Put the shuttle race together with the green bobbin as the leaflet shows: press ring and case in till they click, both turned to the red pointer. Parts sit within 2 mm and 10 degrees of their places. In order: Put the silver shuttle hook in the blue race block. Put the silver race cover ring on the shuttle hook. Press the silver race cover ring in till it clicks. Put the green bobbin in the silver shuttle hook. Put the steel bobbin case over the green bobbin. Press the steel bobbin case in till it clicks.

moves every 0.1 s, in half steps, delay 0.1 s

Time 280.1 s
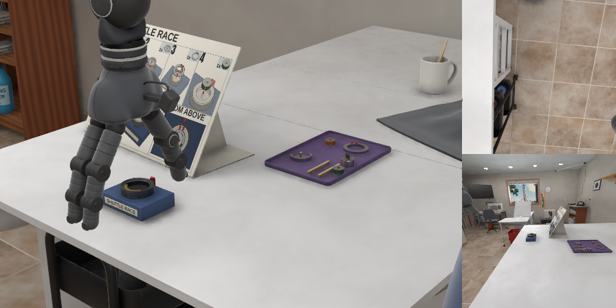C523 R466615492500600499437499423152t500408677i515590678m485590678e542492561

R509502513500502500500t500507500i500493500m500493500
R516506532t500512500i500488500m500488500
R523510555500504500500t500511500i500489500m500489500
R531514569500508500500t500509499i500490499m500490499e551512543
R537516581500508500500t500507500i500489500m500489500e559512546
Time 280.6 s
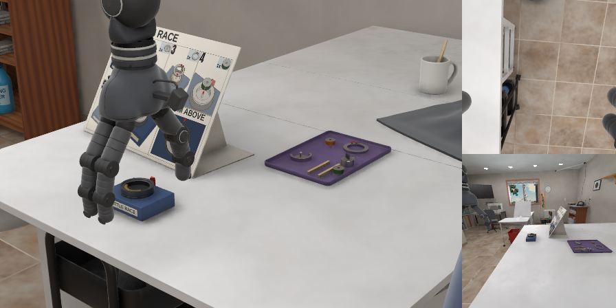C523 R470616499500600499435499424137t500419677i515579679m485579679e547493566

R539516584500508500500t500506500i500489500m500489500e563514548
R539516584501508499500t500506500i500488500m500488500
R541518585501508499500t500507500i500489500m500489500
R538518585501508501500t500507500i500489500m500489500
R539516586501508501500t500508500i500488500m500488500e567514537
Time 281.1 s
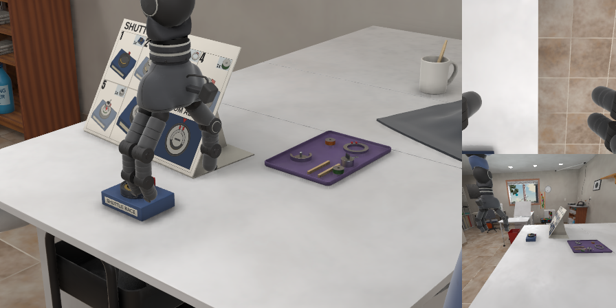C523 R480621522500600499429499429110t500430677i515562678m485562678e565497578

R539516586501508499500t500509500i500488500m500488500e561510531
R538514585501508499500t500509500i500488496m500488496e560516529
R539516584501508499500t500509500i500488490m500488490e564520531
R538516585501508501500t500509499i500487483m500487483e563518526
R539518586503508500500t500509500i500493489m500493489e560514524
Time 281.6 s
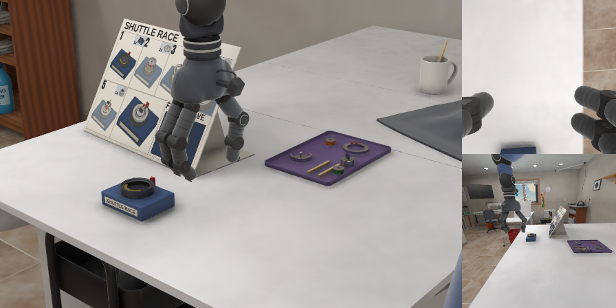C523 R491627547500600499424499435078t500442677i515543674m485543674e583501588

R538516585501508499500t500511493i500497492m500497492e556518522
R538516585500508500500t500512488i500499497m500499497e553520519
R538516585501508501500t500512485e555520518
R538516585503508500500t500509493i500498499m500498499e550520516
R539516586501508499500t500507502i500494498m500494498e549520515
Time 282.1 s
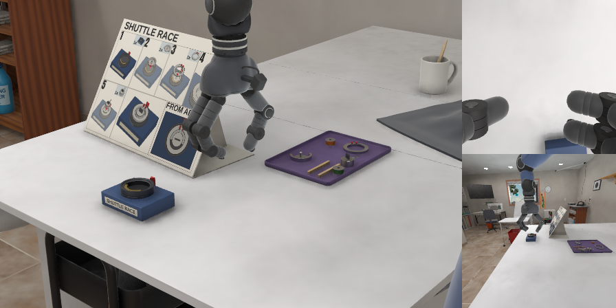C523 R501632572499600499420499441051t500461665i515534661m485534661e599505593

R538516585501508499500t500498503i500500499m500500499e543518512
R538516585503508500500t500499495i500501500m500501500e542516510
R538516585503508500500t500498494i500503501m500503501e539518510
R539514586501510501500t500501495e535518508
R539516586500510500500
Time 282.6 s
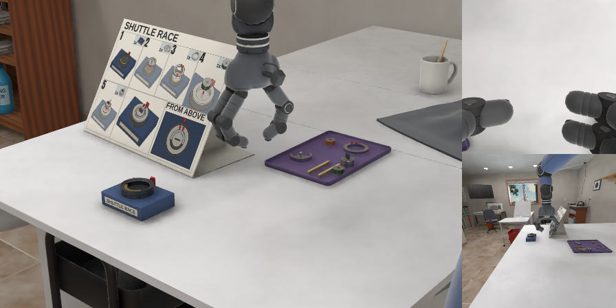C523 R512638596500600499415500447047t500464661i515533660m485533660e612509597

R539516586501508499500
R538516585503508500500t500500499
R539516584503508500500e520514504
R539516584503508500500e517532506
R536514586503508500500e518544508
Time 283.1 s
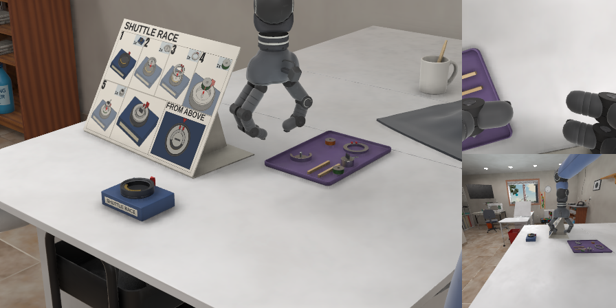C523 R522643621500600499411500454047t500465659i515534660m485534660e620513598

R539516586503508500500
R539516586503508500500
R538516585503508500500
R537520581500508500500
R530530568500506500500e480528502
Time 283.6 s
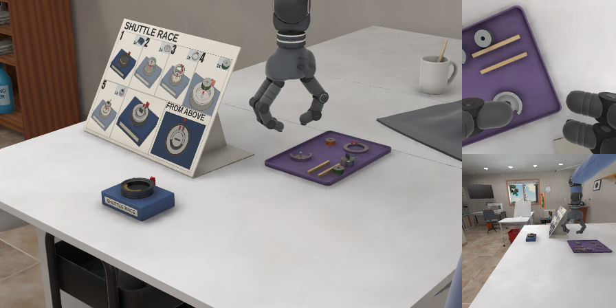C523 R533648646500600500408500461047t500464658i515534660m485534660e624521600

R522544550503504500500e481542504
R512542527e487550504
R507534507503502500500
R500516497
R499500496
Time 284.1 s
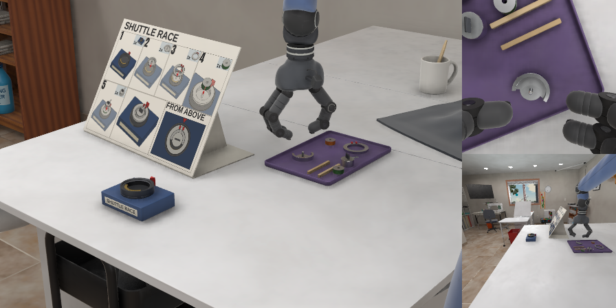C523 R538659658500600499407500464047t500464658i515534660m485534660e621530600

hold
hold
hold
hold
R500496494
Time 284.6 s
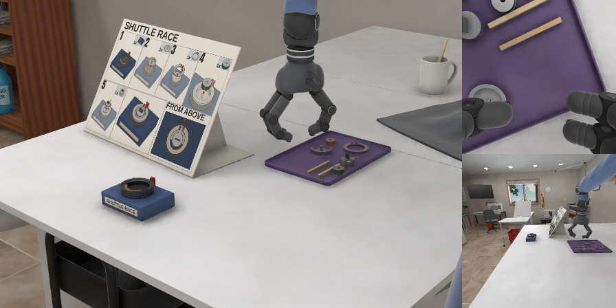C523 R538660658500600500407500465047t500464658i515534660m485534660e621530600

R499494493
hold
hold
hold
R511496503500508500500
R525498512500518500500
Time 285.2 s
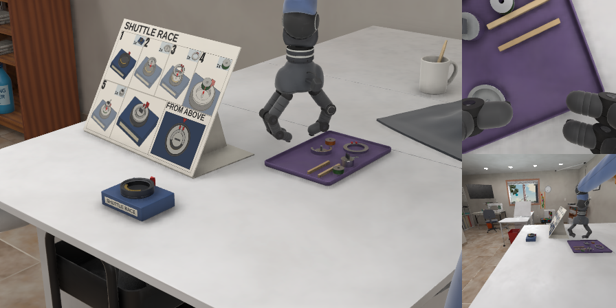C523 R538659658500600500407500465047t500464658i515534660m485534660e622530600

R536500521500530500500
R544500527500536500500
R547500527500538500500
R544502524500536500500
R532504517501526499500
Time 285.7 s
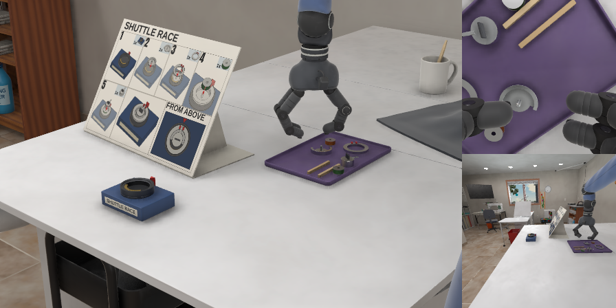C523 R548660664500600500400500491047t500464658i515534660m485534660e627533601

R519504509501516499500
R508500503
R501498499
hold
hold
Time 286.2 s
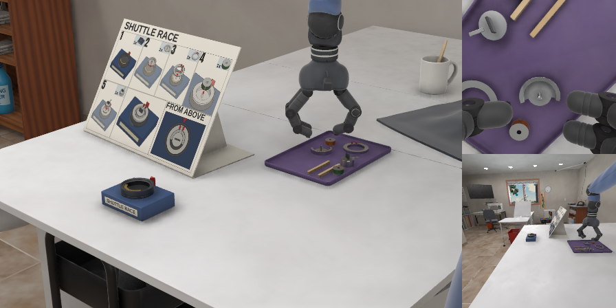C523 R553662668500600500400500505047t500464658i515534660m485534660e630535601

hold
hold
hold
R502494496
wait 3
R499496496500492500500
R499494496500482500500
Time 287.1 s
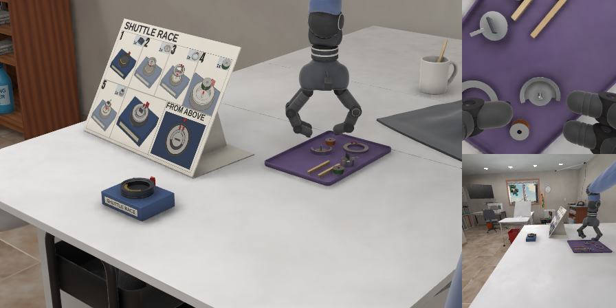C523 R553662668500600500400500505047t500464658i515534660m485534660e630534601

R500494497501472501500e489494500
R500494497501464501500
R502492496500462500500
R500492497500464500500
R502498496500474500500
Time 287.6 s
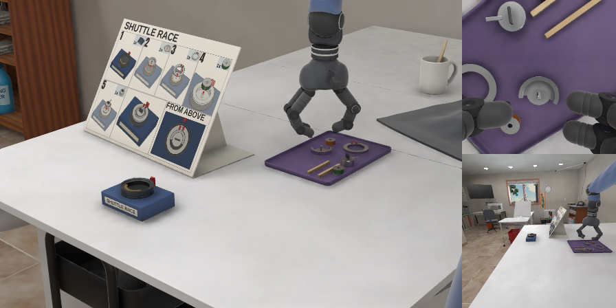C523 R552661668500600500402500478047t500464658i515534660m485534660e630532601

R502502496500484500500
R500500497500492500500
R500498497
hold
R502496496
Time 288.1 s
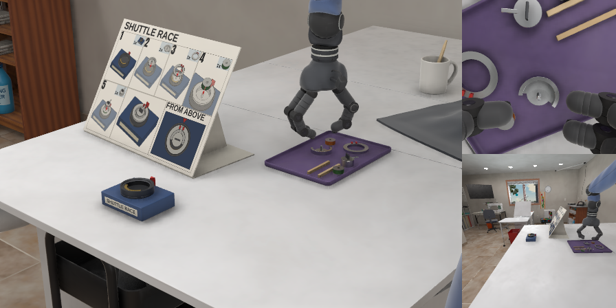C523 R552662668500600500407500464047t500464658i515534660m485534660e629531601

hold
hold
R500512497
R500526497
R501530499500502500500
R501524499
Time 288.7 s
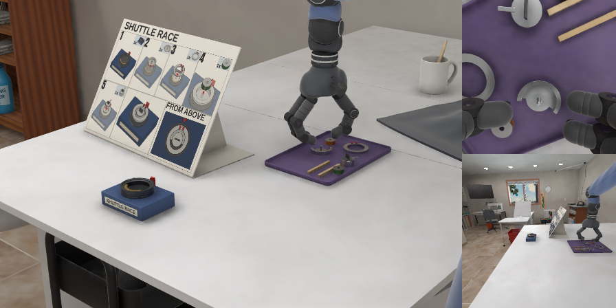C523 R553666668500600500407500464047t500464658i515534660m485534660e628533601

R502522496
R502518496
R500508497
hold
hold
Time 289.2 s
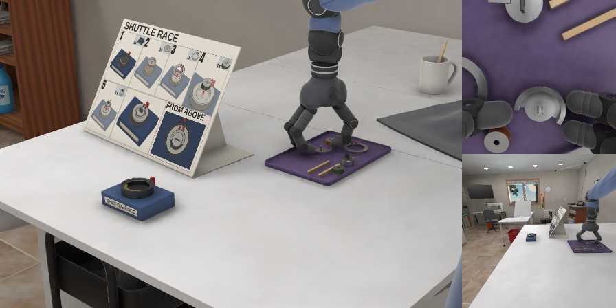C523 R553671668500600500406500465047t500464658i515534660m485534660e627537601

R502496496t500503500i500496500m500496500
Rt500504500i500495500m500495500
Ri500495500m500495500
Rt500506500i500495500m500495500
Rt500501500i500499500m500499500
Rt500503499i500498499m500498499
Ri500497498m500497498
Rt500504499
hold
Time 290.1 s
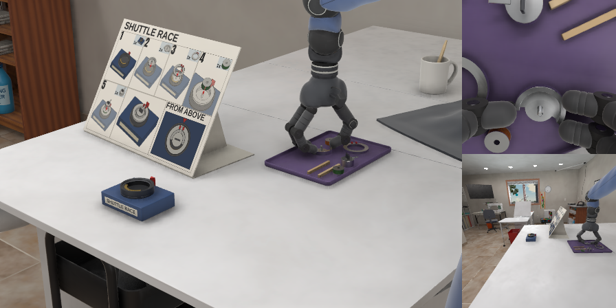C523 R553671668500600500406500465039t500468659i515530660m485530660e627537601

R500490497
R500484497e486494499
R500478497e489494500
R499474496e492496500
R502484496
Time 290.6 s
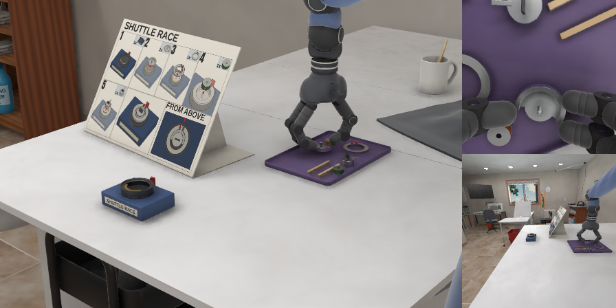C523 R552668668500600500406500465039t500468659i515530660m485530660e627535601

hold
hold
hold
R500476494
R497454491500498500500
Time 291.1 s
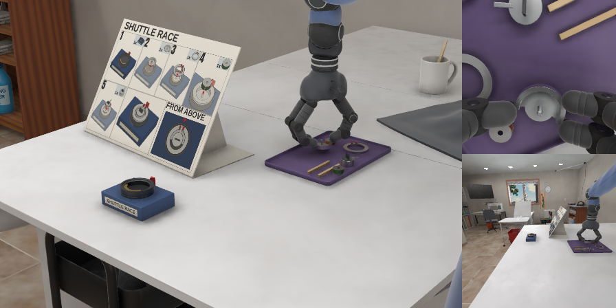C523 R553667668500600500406500465039t500468659i515530660m485530660e627534601

R489432483500490500500
R477426467500480500500
R460440445501466499500
R445462429500454497500e473472498
R438482421499448499500e460480498
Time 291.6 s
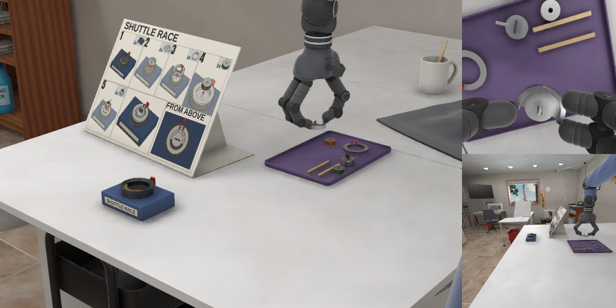C523 R546652659500600501415500447039t500468659i515530660m485530660e631526600

R435492418497446500500e458488498
R437498420499446499500e456488497
R432496421500444500500e455502498
R429494424499444501500e456516500
R429496427499444501500e446512498
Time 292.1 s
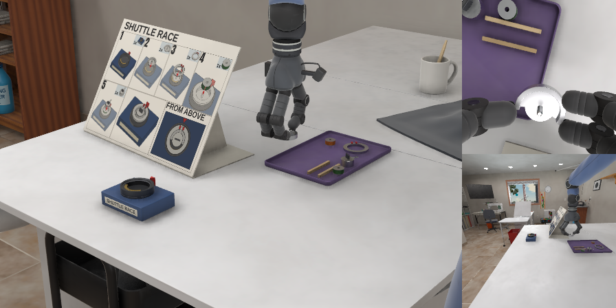C523 R528651638500600501453501412039t500468659i515530660m485530660e622521599

R426498429499444499500e434496493
R422498431500444500500e425492490
R418496435499444501500
R417496440499444501500
R416496444500444500500
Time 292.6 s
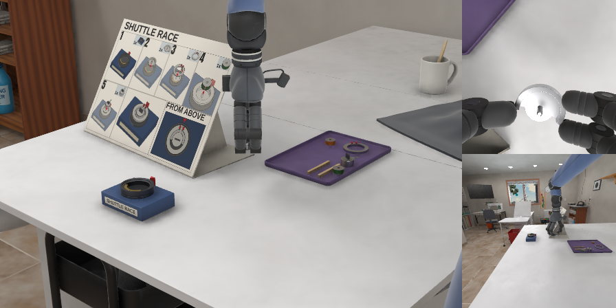C523 R506651620500600500505500400039t500468659i515530660m485530660e605519597

R413496450500444500500e407494477
R408496457500446500500e409508475
R404496461499446501500e410522474
R404498464499446501500e408516468
R402496468501446501500
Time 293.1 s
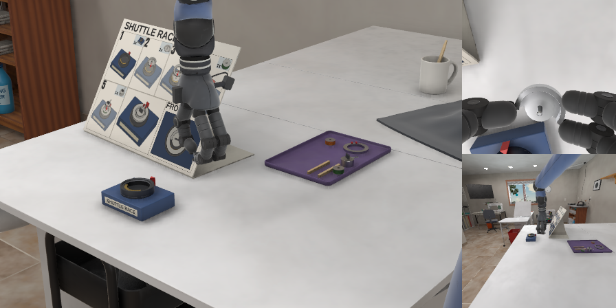C523 R481651608500600499555499417039t500468659i515530660m485530660e582519591

R404496469501446501500
R408498471501448501500
R418502473501454501500e417528457
R433508478501464501500e431540463
R458518487501476501500
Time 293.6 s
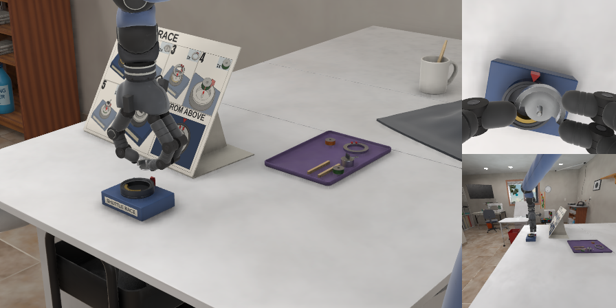C523 R456652601501600500587499452039t500468659i515530660m485530660e557521579

R479522492501488501500
R493512495501496501500
hold
R502496496
hold
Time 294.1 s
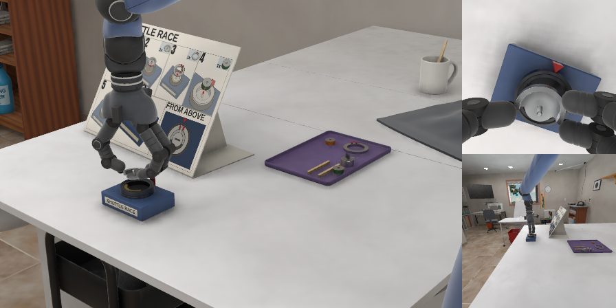C523 R451656600500600500591500459039t500468659i515530660m485530660e550525576

hold
Rt500504498i500497500m500497500
hold
hold
R503498497
hold
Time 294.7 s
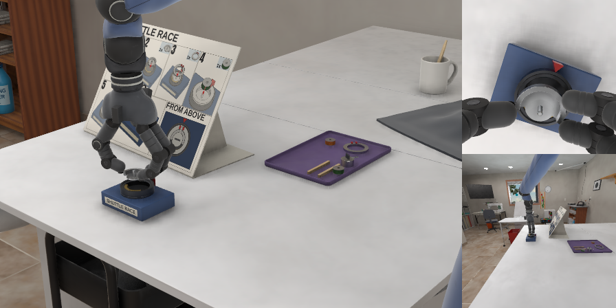C523 R451656600500600500591500459039t500468659i515530661m485530661e550525576

hold
hold
R503502494500498500500
R506506495
R504508496
R503508497
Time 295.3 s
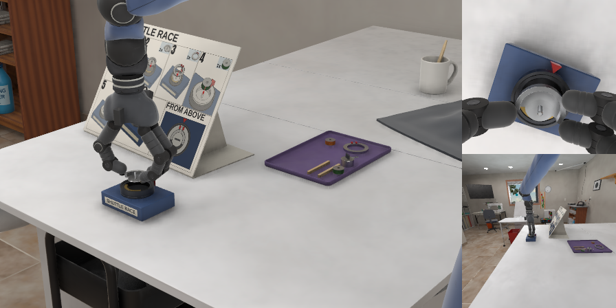C523 R452657600500600500592500460039t500468659i515530661m485530661e551525576

R502508496
R500508497
R500508497
R502508496
hold
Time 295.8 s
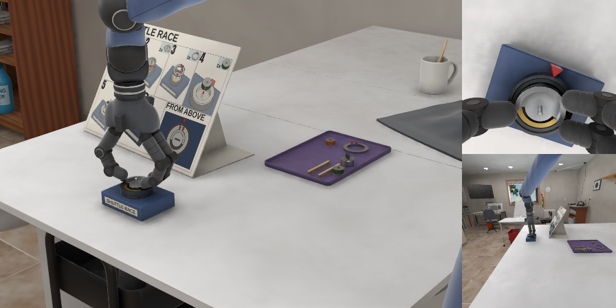C523 R452661600500600500592500460039t500468659i515530661m485530661e550528576

R500498497
R500498497
hold
Rt500503498i500498499m500498499
Rt500501500i500499500m500499500
Rt500499500i500501500m500501500
Rt500498500i500502500m500502500
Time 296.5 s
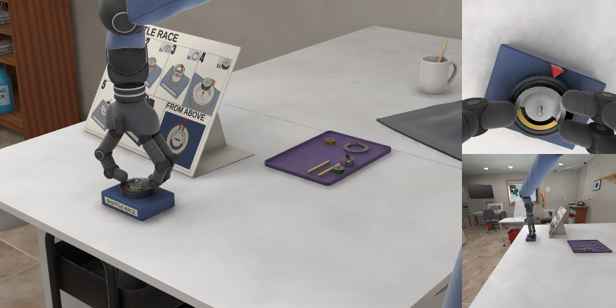C523 R452661600500600500592500460039t500468659i515530661m485530661e550528576

Rt500497500i500504500m500504500
hold
hold
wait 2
R502494496i500501501m500501501
R502488496
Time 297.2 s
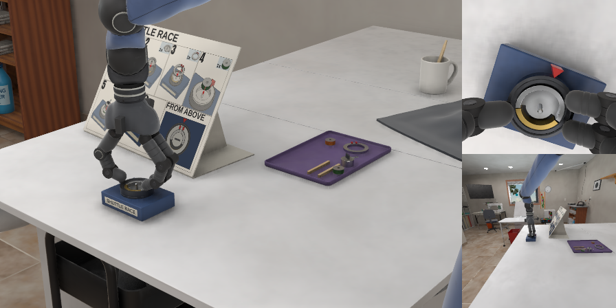C523 R452661600500600500592500460045t500465659i515533660m485533660e550528576

R500482497i500501500m500501500
R500478497i500500499m500500499
R500482497i500499499m500499499
hold
Rt500501500
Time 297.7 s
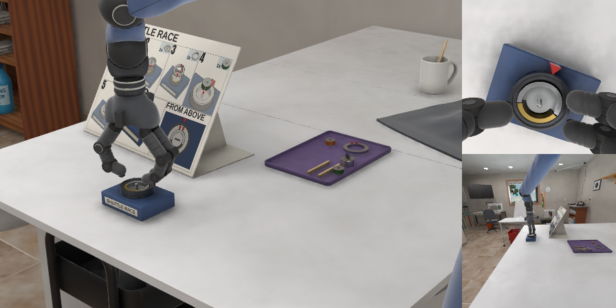C523 R452658600500600500592500460046t500465659i515534660m485534660e551526576

hold
R502494496
R503478497
R511462500500504500500t500498501i500503502m500503502
R539464507500514500500t500496504i500505505m500505505
R572476515500524500500t500496504
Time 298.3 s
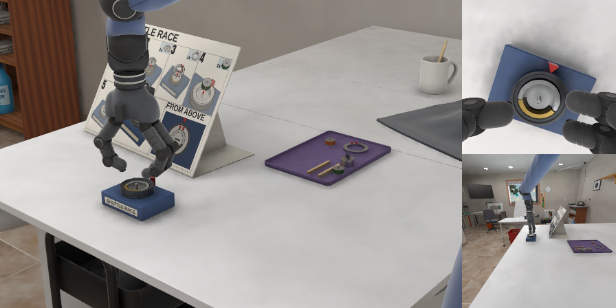C523 R453654600500600500591500459046t500465659i515534661m485534661e553523577

R593486523500530500500
R598494523500532500500m500500501
R600498525499534499500
R598498526499534499500e579504533
R596496531499534499500t500499501
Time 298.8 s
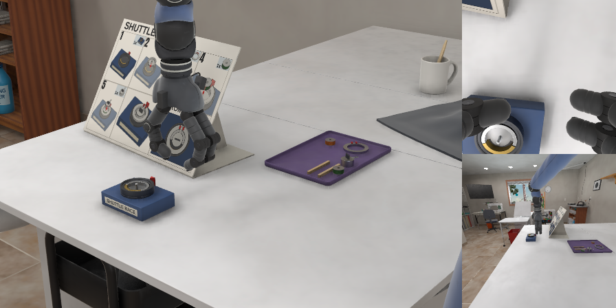C523 R477651606499600500576501435054t500462663i515538665m485538665e577522590

R596496531500534500500
R596496533500534500500
R596496536499534499500
R593498539499536499500e577508516
R592498540500536497500
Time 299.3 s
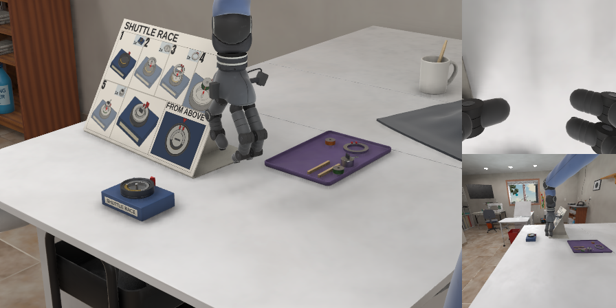C523 R503651616499600500551501414055t500461664i515538665m485538665e603522597

R590496542500534497500
R590498544500534500500
R590496550500536500500
R586496554500536500500e559510502
R581496558500534500500e550508500
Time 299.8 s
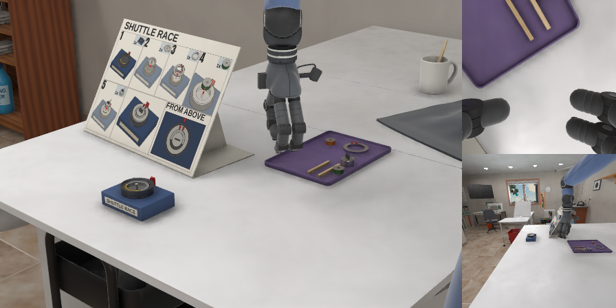C523 R528651629499600500520500402055t500461664i515538665m485538665e626524600

R578496561501534499500e548508499
R575496567501534499500
R572496569501534499500
R572496572500534500500
R569496572500534500500
